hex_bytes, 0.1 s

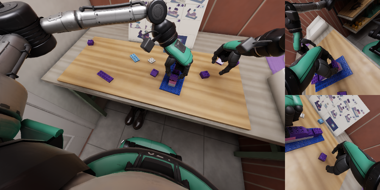R 306 325 312, 0 100 1, -15 -1 99, 32, tips 16 15 124, 15 79 125, 6 43 74, -10 40 66, -22 39 60. L 117 324 268, 0 100 0, -92 0 40, 15, tips 15 -26 124, 15 -66 125, 7 -45 63, -10 -42 56, -22 -42 51. Base. Camera 420, -4 87 49, 100 4 0

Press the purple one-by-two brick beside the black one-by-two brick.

800800800800800800AB28008008008008008008008008008008008008008008007FE804805800800800FFA800800800800800800800800800800800800800800800800800800
